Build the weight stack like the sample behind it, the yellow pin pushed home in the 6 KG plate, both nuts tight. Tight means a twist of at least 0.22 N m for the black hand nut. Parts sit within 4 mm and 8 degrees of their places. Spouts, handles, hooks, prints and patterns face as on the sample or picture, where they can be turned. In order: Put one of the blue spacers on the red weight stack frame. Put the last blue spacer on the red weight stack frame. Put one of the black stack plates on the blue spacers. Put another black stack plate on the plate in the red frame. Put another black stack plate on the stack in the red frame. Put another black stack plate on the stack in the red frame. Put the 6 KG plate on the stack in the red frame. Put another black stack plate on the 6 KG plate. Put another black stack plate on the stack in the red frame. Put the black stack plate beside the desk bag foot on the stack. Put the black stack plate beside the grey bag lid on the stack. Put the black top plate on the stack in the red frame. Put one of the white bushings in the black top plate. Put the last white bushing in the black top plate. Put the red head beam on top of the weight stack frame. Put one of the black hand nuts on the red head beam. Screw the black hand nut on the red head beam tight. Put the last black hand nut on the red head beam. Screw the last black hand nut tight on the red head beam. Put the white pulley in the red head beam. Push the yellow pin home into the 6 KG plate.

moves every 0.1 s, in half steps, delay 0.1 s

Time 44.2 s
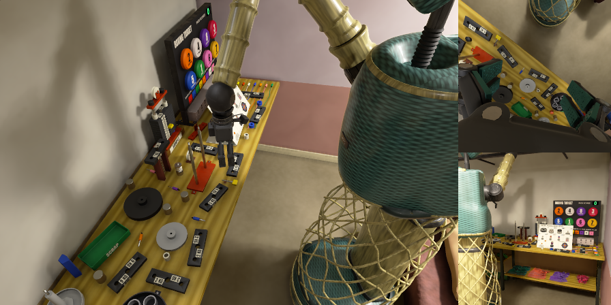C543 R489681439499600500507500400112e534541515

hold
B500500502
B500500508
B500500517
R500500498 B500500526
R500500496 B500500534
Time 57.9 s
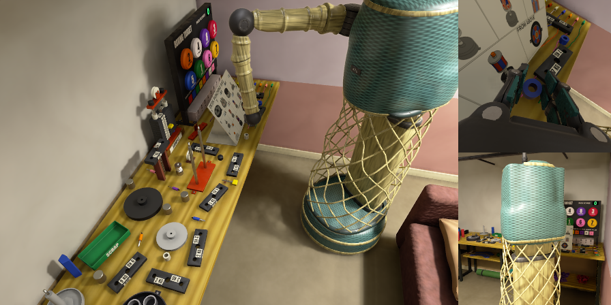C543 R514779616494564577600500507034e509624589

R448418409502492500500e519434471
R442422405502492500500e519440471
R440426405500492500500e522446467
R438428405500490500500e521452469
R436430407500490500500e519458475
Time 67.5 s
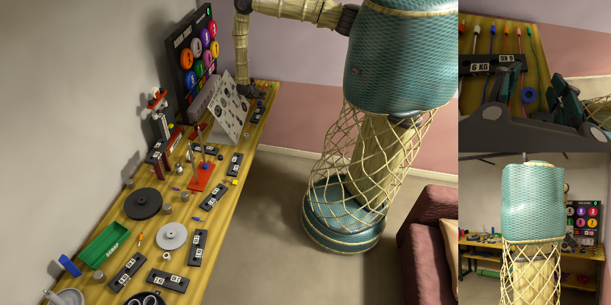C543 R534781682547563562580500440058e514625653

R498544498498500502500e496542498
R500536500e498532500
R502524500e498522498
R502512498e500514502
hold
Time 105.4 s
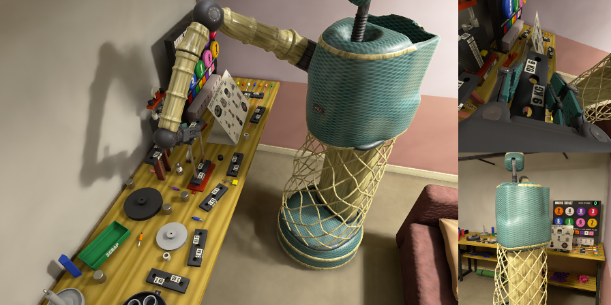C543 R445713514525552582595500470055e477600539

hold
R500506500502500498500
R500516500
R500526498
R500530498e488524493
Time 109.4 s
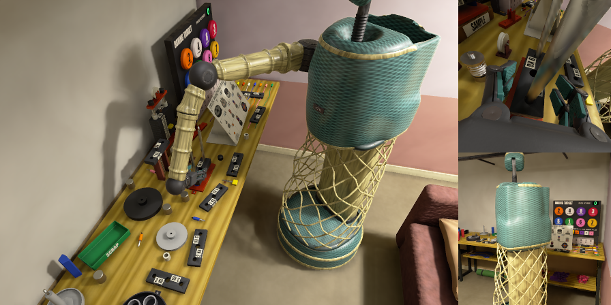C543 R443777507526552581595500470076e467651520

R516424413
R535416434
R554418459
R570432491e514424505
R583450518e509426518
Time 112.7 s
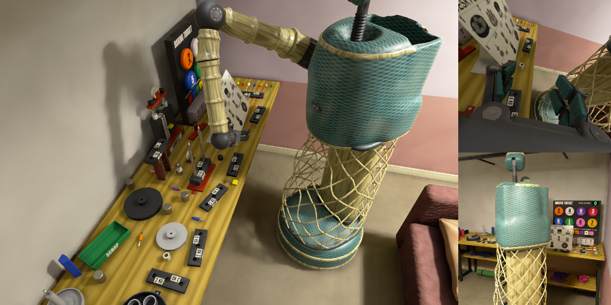C543 R499738537534552579592500461076e478602544

R500500502 B500500441
B500500434
R502500502 B500500428
B500500424
B500500421
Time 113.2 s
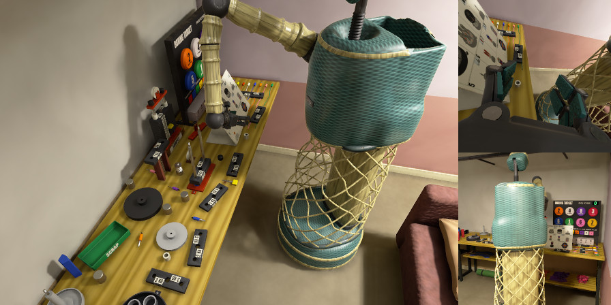C543 R502738569551552568580500440076e483602578

B500500420
B500500418
B500500417
B500500419
B500500422
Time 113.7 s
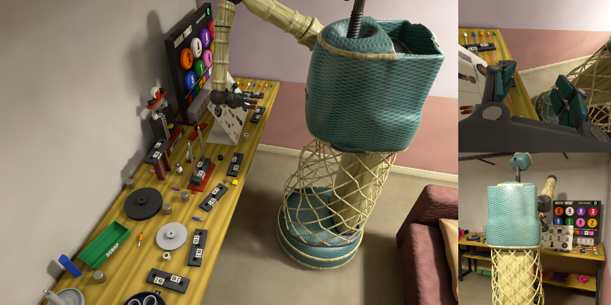C543 R516738605570552549558500419076e500602620

B500500425
B500500430
B500500435
B500500442
B500500448
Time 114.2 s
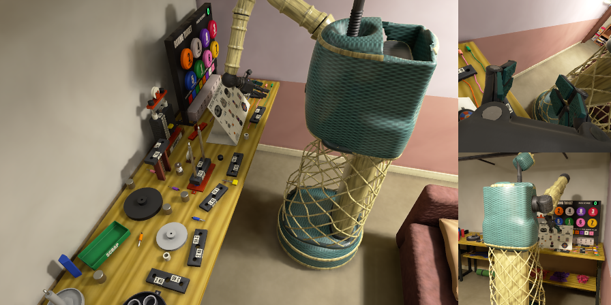C543 R537738633580552529534500406076e526602652

B500500457
R498500498 B500500465
B500500474
B500500483
R498498498
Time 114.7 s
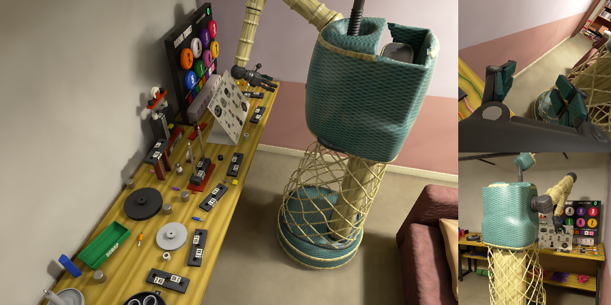C543 R550738644583552518521500402076e544602666

hold
hold
hold
R500500500
hold
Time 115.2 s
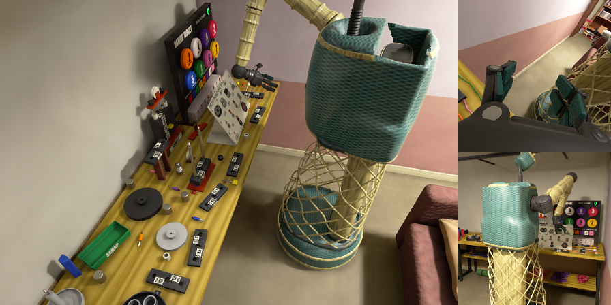C543 R550738644584552518521500402076e546602667

hold
R494502510500510506500
R485506523497520516500
R474512547497536528500
R465518566498550536500e592490592
R456522578502558540500e602496597
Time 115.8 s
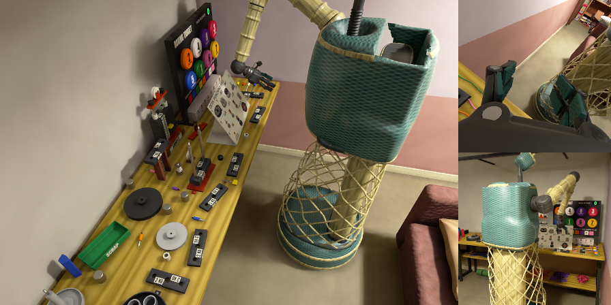C543 R547740649579561505506500400076e553600674

R450524582506562540500e598500585
R442526587510564537500e585506570
R440528593515566531500e569516559
R433534601513568523500e550528550
R427538605511568515500e532544546
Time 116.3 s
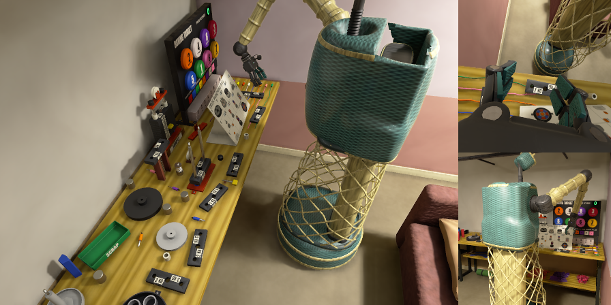C543 R533746672547584473450500413076e576602695

R423542602506566506500
R417542598498566500500
R414542592488566493500
R410544586480566491500e486616537
R406546574472564493500e490632538
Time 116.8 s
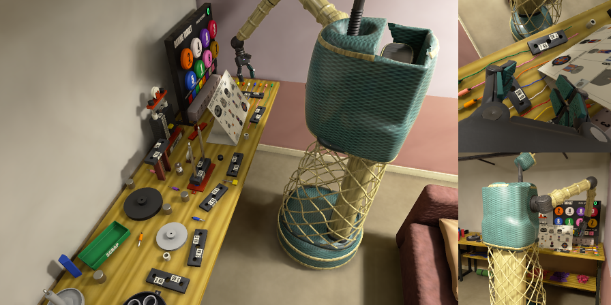C543 R512757700521585452409499459076e579620706

R407544564466564496500e483634527
R407544556460562500500e466630506
R406546550458562504500e452628490
R408550540460556508500e459634486
R418554532463550512500e469632482
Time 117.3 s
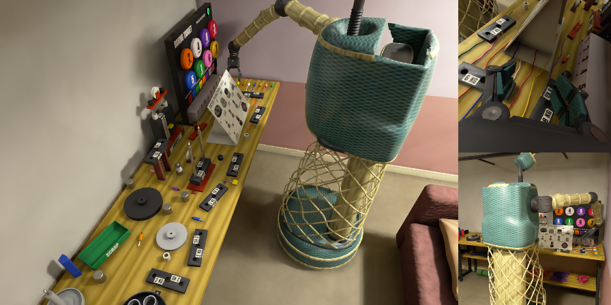C543 R488768718488564424401500516076e571655710

R445552521473536511500e481608483
R468540508486520507500
R486526497494508504500
hold
hold
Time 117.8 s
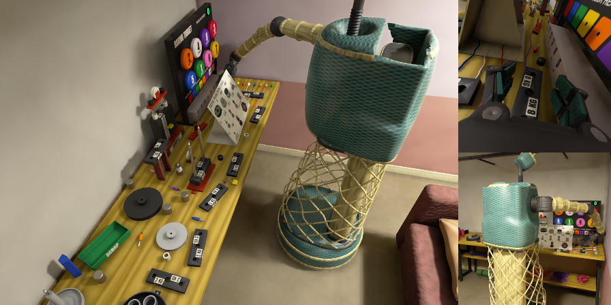C543 R475780724463546419409500541076e566679706

hold
R498514498500502500500
R498528498
R500542496
R500544498500502502500
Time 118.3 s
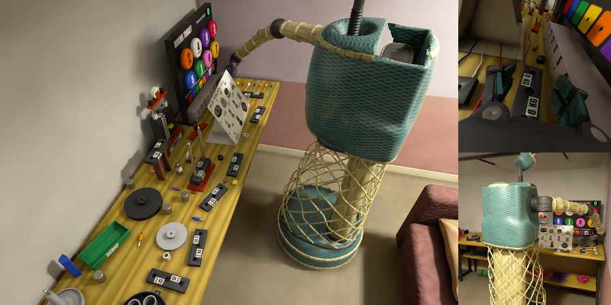C543 R475783724462546419409499542076e566683706

R500538498
R500524498
R498510498
hold
hold
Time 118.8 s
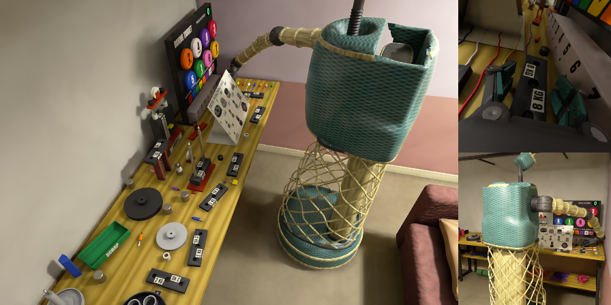C543 R475791724461545420410499543076e565692703

R500498500500500500460
R500498500500500500460
R500500498500500500460
R500500498500500500460
R500500498500500498490
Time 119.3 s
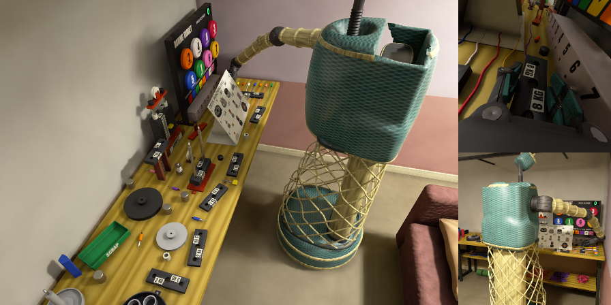C543 R474791724461545420410499543056e565692703

R500500498500500500490
R500500498500500500490
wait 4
R500482496
R498458494
R497416488
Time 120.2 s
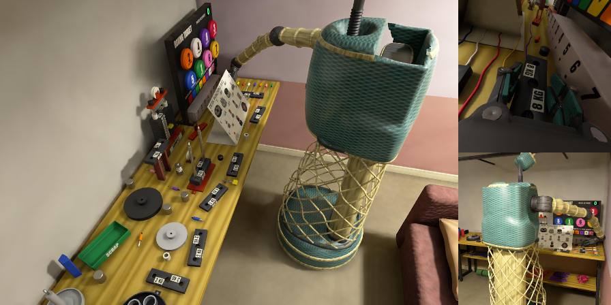C543 R475791724461545420410499543056e565691704

R499380480
R497360472
R496360464
R492362462
R490362459
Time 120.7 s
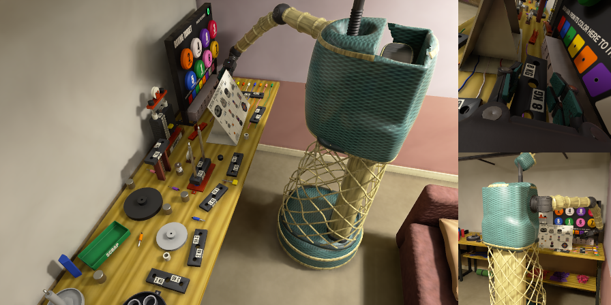C543 R474763717461546420410499543056e570659710

R486360457
R484362455
R488370451
R497382446
R523398433
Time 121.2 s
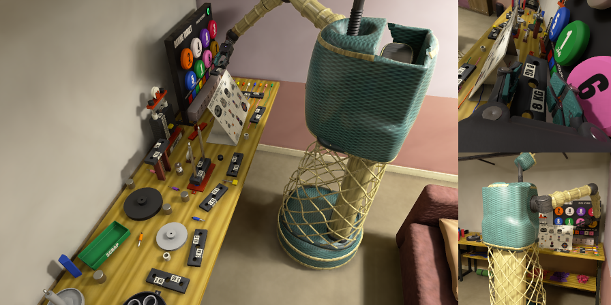C543 R471730706461546420410499543056e577629709

R550416420
R568432415
R572446419498498500500
R557464439
R536478460
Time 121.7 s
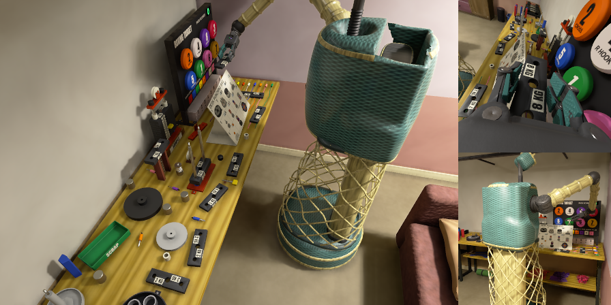C543 R483710686461546420410499544056e594606707

R517488483
hold
R502494500
hold
hold
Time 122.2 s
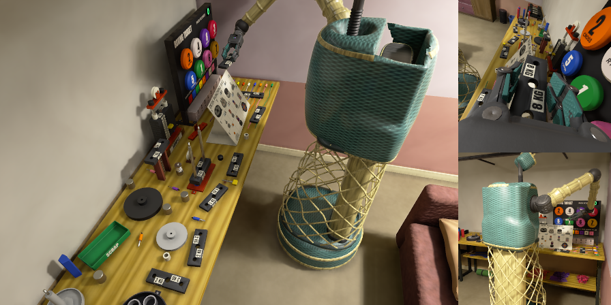C543 R488708681462546420410499543056e598602706

R500494498
R500494498
hold
hold
R502488496
R500478496e500480498
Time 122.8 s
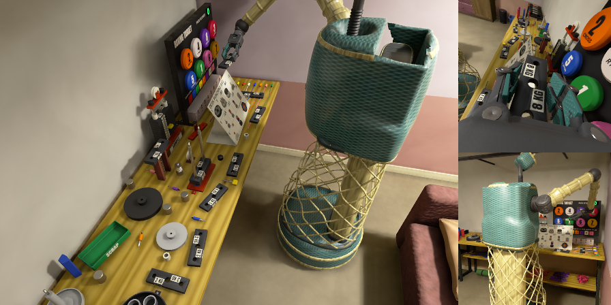C543 R488708681462546420410499543056e598602706

R500462498e498464498
R500448498e502454500
R502442498e506452500
R502444498e506452500
R502450498e504456500
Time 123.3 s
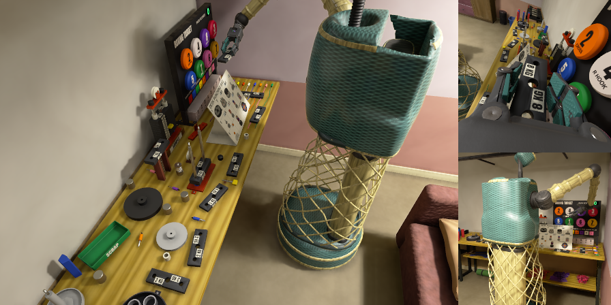C543 R488696680462546420410499543056e598593706

R502456498e502460502
R500454500498500502500e502458502
R502456500e500460502
R502466498e500466504
Re500486504
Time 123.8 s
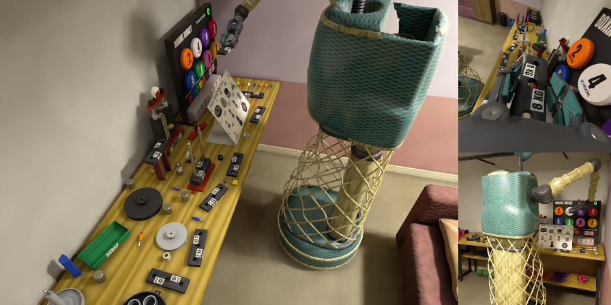C543 R488686681461545420410499543056e598581706

hold
hold
hold
hold
B499500501
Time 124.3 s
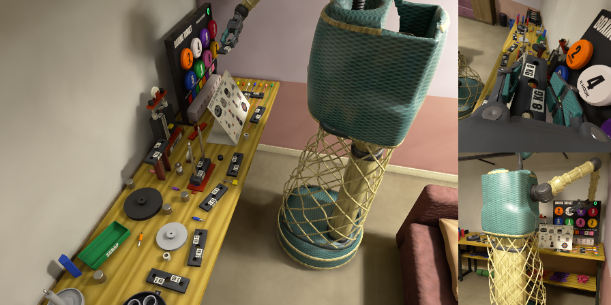C543 R488685681461545420410499543056e597579706

B496500510
B490500526
R498492494 B484499543
B479499556
R499492488 B475499564
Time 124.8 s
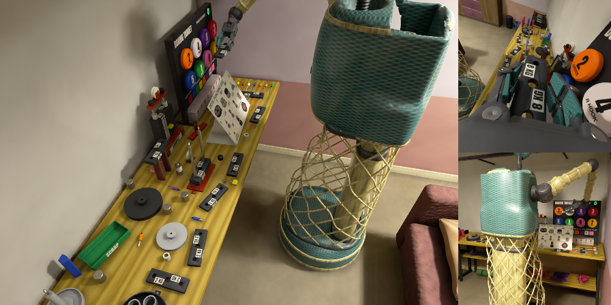C543 R480685665469545416406499534056e589580702

R500494492 B474498567
B475498567
R502494500 B477499558
B482499545
R504494506 B488499532
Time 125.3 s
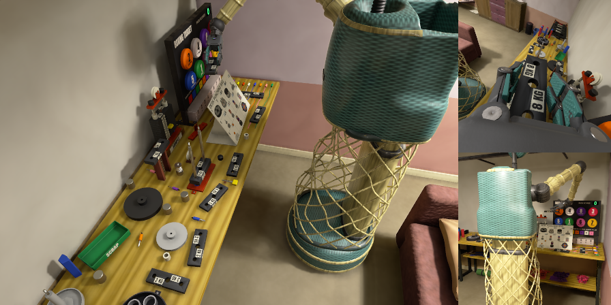C543 R467685621489546412401499511056e564579683

B494500515
R502496504 B498500509
R504496506 B500500518
R500494500 B501500534
B500500548
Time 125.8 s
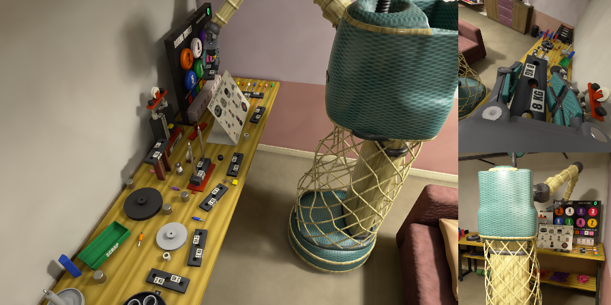C543 R464685609496545411400499504056e557579676

R497496486 B500500558
B500500566
R504492490 B500500571
B500500574
R502494502 B500500572
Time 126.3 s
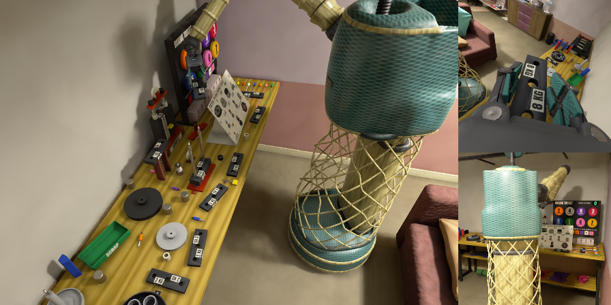C543 R452685562517546413402499480056e527579652

B500500566
B500500558
B500500548
R504492500 B500500536
R504492504 B500500521
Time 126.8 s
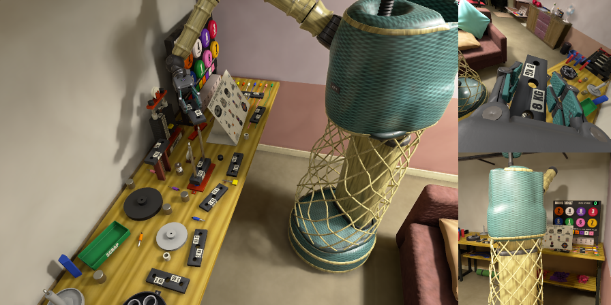C543 R451685519536545418409499459056e504579621

R502494508
R502494510
hold
hold
hold
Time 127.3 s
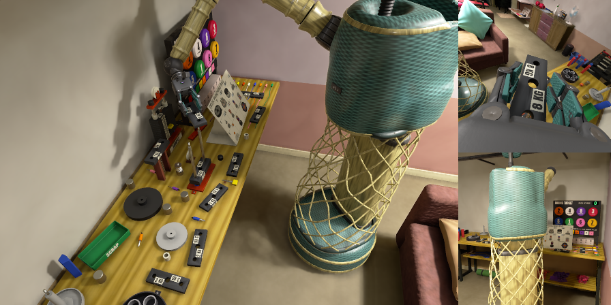C543 R451685516538545419410499457056e501579616

hold
hold
hold
hold
hold
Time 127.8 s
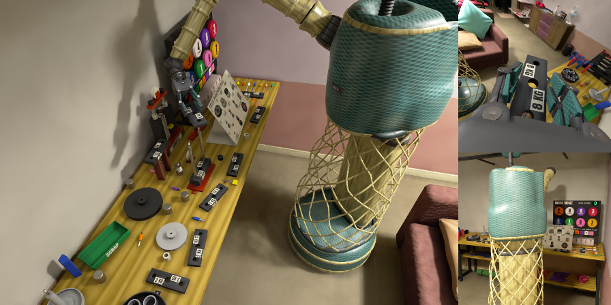C543 R451685516538545419410499457056e501579616

R504496500506486504500
R504498502512470509500
R502498498517452513500
R502500496521442519500
R502502498519436523500
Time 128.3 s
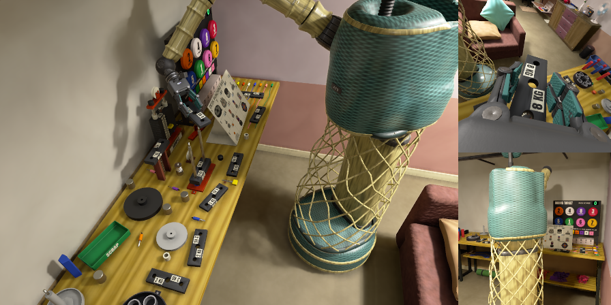C543 R451686516553556437424499435056e499577605

R502502500517434523500
R502500502511434523500
R500502502507432520500
R500506500503430516500
R498508500501428512500
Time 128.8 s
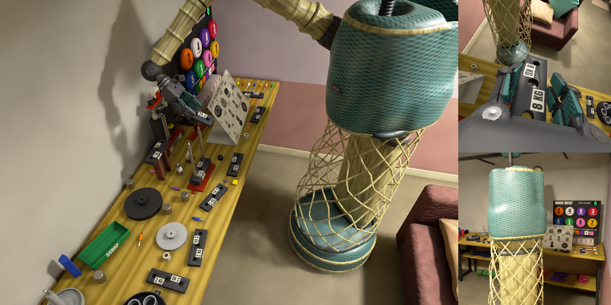C543 R451688517564575483476498403056e497575580

R496510500500428504500
R496512500500428498500
R494516498502428490500
R494518496507430486500
R492522496511432482500
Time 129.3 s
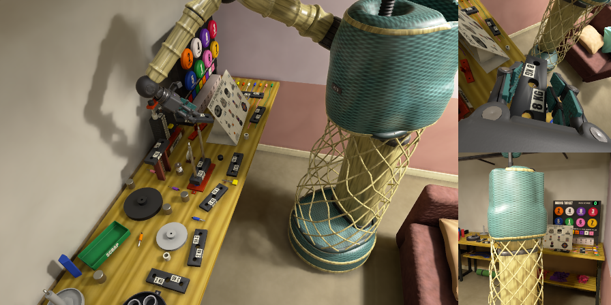C543 R450693517562574527542499409056e495581561

R492524496515432481500e494554420
R492530496519432481500
R490536496523434481500
R488548495525440483500
R490558496525448487500
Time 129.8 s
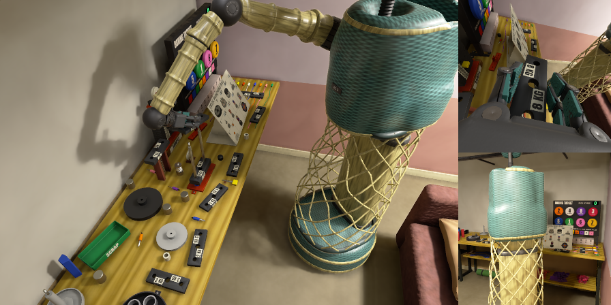C543 R447702516542556572587499450056e495595539

R494552496518464493500
R498538498508482496500
R500518500502494500500
hold
R502494500502500500500
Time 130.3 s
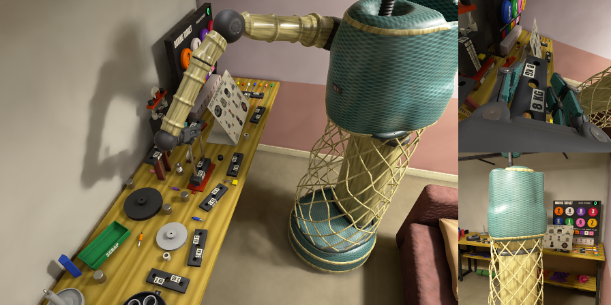C543 R445713516527547584595499470056e496606527

hold
R500496498
R500504500504500498500e496514500
R500514500506500498500
R500524500
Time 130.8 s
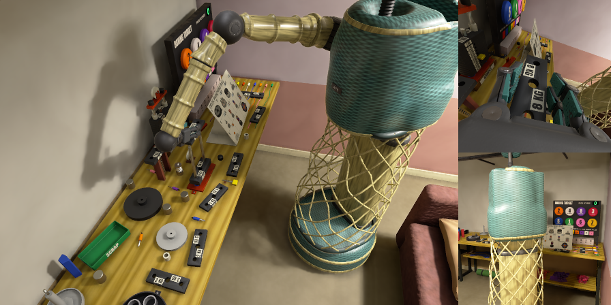C543 R445714516527545585595499470056e496607527

R500530498
R502532498
R502532498
R502534500
R502538500
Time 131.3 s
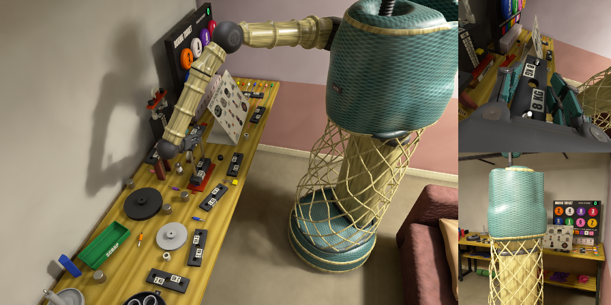C543 R445724516527545585595499470056e494615525

R502542498e494540496
R502546498e494544498
R500546500
R502548500
R502548498
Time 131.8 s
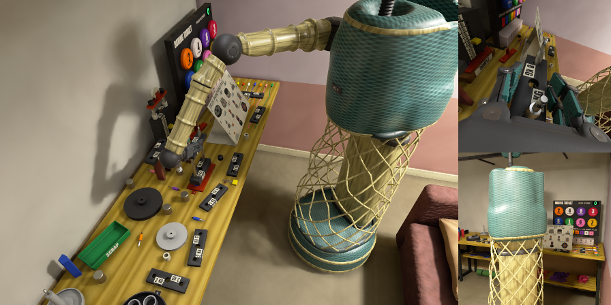C543 R445737516527544585595499470056e493626523

R502546498
R502546498
R502548500
R502548500
R502548498
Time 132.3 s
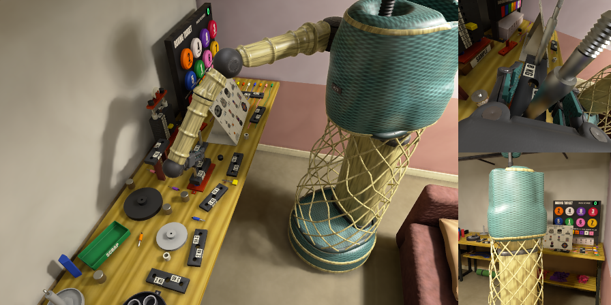C543 R445752516528544585595499470056e493639521

R502548498e502552502
R502548500
R500548500
R502546498
R502544498
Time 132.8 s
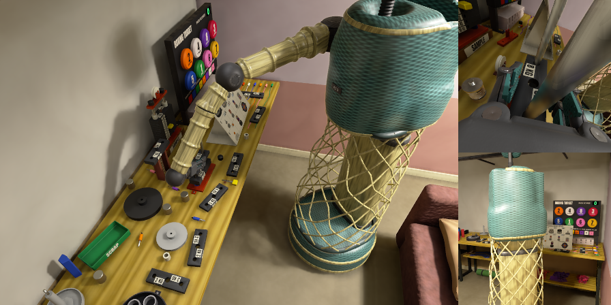C543 R445766516528544585595499470056e494654521

R502540498
R502530500
R500516500
R500504498
hold
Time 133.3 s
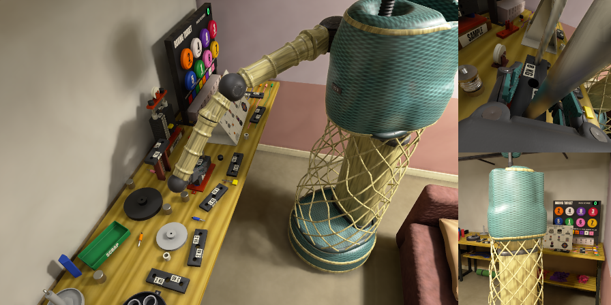C543 R445775516527545585595499470056e496665520

hold
hold
R502498500500500500520
hold
hold
hold
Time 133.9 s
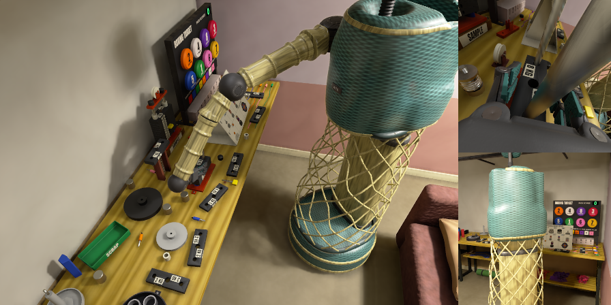C543 R445775516527545585595500470070e496665520

hold
hold
R498496492
R493488478
R488466461
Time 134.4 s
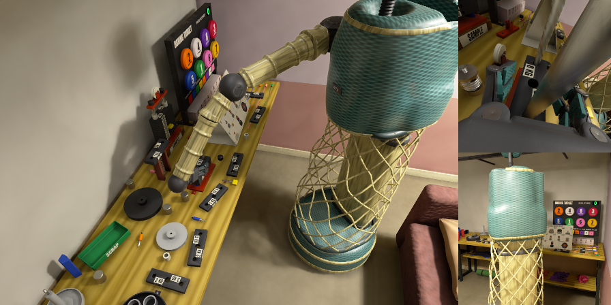C543 R445775515527545585595499470076e496665519

R486434451
R488400459
R493376480500502500500e484392501
R504368502e479366517
R511366521e485352525
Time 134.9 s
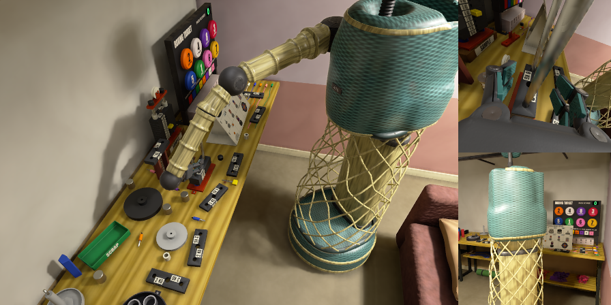C543 R442755506527545585595500470076e496652516

R520370537502504500500e492350534
R530374549e498352544
R541384562e502358552
R551396574500504498500
R564420585
